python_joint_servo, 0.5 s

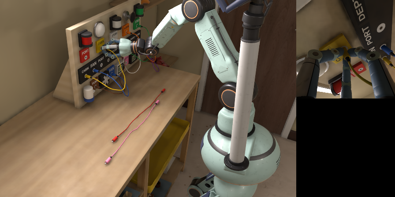R joints 19 27 109 135 51 90, 669 -87 266, 95 26 -18, -31 83 -47, 7, tips 0 -12 143, 8 8 144, -8 7 143. Torso joints 283. Base. Camera -104 1043 877, 34 -76 -56, -90 -44 4
arm.servo_j([0.324, 0.465, 1.896, 2.360, 0.895, 1.565])
arm.gripper.move(0.007)
arm.move_thumb(0.000, -0.012, 0.143)
arm.move_index(0.008, 0.008, 0.144)
arm.move_middle(-0.008, 0.007, 0.143)
torso.move(0.283)
base.move(0.000, 0.000, 0.000)

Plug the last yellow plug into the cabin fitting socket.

arm.servo_j([0.325, 0.463, 1.900, 2.360, 0.898, 1.563])
arm.gripper.move(0.009)
arm.move_thumb(0.000, -0.015, 0.143)
arm.move_index(0.010, 0.009, 0.144)
arm.move_middle(-0.009, 0.008, 0.143)
